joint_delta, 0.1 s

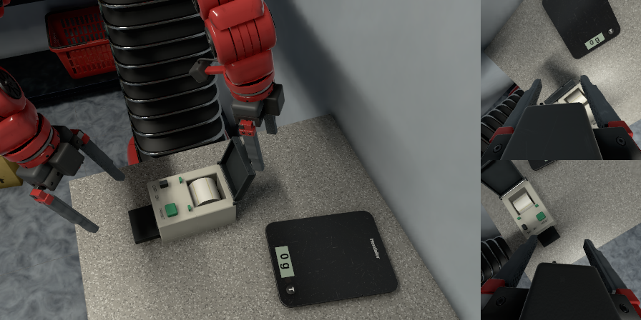R joints 64 29 -30 5 19 -34 -49, 678 -233 1109, 13 37 -92, 78 -61 -13, 80. L joints -62 33 28 3 -18 -35 53, 665 39 1120, 6 18 -98, 79 -61 -6, 67. Torso joints 807. Camera 1078 -157 1693, -56 21 -80, 33 94 2

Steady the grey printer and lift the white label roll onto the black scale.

R510479507499491503362500 L507494468504492490646500 T499
